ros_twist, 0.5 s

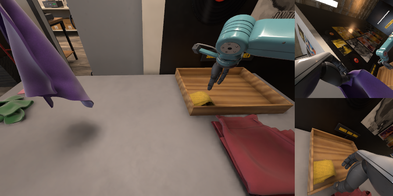R 577 -274 999, -2 2 -100, 69 -72 -3, 54, tips 15 12 124, 21 81 125, 4 82 125. L 440 253 1299, 50 -57 -65, -43 48 -76, 2, tips 15 -37 124, 21 -54 127, 4 -54 126. Base. Head 0 43. Camera 189 0 1278, 73 0 -68, 0 -100 0

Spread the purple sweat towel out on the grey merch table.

right_twist: {linear: {x: -0.022, y: 0.022, z: 0.007}, angular: {x: -0.04, y: -0.03, z: 0.19}}
right_gripper: {position: 0.054}
right_thumb: {thumb_x: 0.000, thumb_y: 0.000, thumb_z: 0.000}
right_index: {index_x: 0.000, index_y: 0.000, index_z: 0.000}
right_middle: {middle_x: 0.000, middle_y: 0.000, middle_z: 0.000}
left_twist: {linear: {x: 0.000, y: 0.000, z: 0.000}, angular: {x: 0.00, y: 0.00, z: 0.00}}
left_gripper: {position: 0.000}
left_thumb: {thumb_x: 0.000, thumb_y: 0.000, thumb_z: 0.000}
left_index: {index_x: 0.000, index_y: 0.000, index_z: 0.000}
left_middle: {middle_x: 0.000, middle_y: 0.000, middle_z: 0.000}
cmd_vel: {linear: {x: 0.000, y: 0.000}, angular: {z: 0.000}}
head: {pan: 0.00, tilt: 0.00}
